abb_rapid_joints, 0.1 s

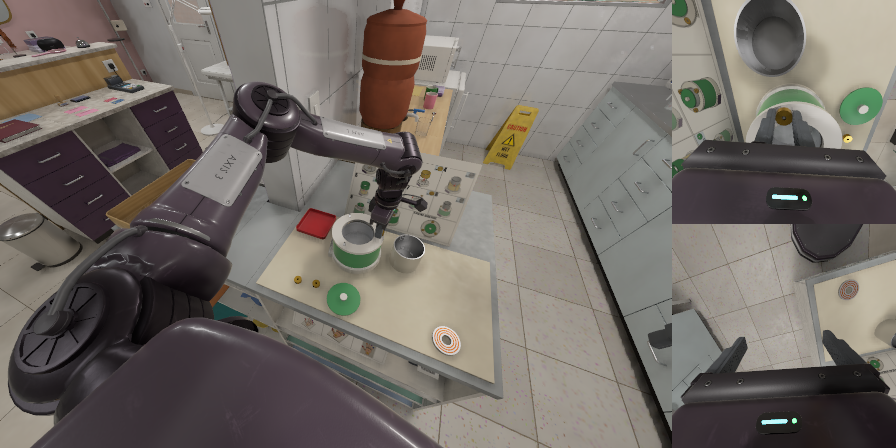R joints 148 54 -141 103 -84 29 126, 458 -353 336, 0 0 -100, 0 100 0, 110. L joints 103 24 -124 73 -65 19 -125, 580 181 146, 0 0 -100, -100 -8 0, 24. Torso joints 841. Base. Head 34 48. Camera 122 42 690, 56 37 -74, 55 -83 0
T_ROB_R: MoveAbsJ [147.6,54.3,-141.1,102.7,-83.7,28.7,125.6], vmax, fine, tool0;
T_ROB_R: g_MoveTo 110.0;
T_ROB_L: MoveAbsJ [102.7,23.5,-123.7,73.2,-65.5,19.0,-125.1], vmax, fine, tool0;
T_ROB_L: g_MoveTo 23.7;
Set_torso [840.9];
Set_base [0.0,0.0,0.0];
Set_head [33.6,48.0];

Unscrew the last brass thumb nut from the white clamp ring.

T_ROB_R: MoveAbsJ [147.6,54.3,-141.1,102.6,-83.7,28.7,125.6], vmax, fine, tool0;
T_ROB_L: MoveAbsJ [99.3,24.7,-117.7,71.4,-69.8,15.4,-99.2], vmax, fine, tool0;
T_ROB_L: g_MoveTo 12.3;
Set_base [-0.1,-0.1,0.0];
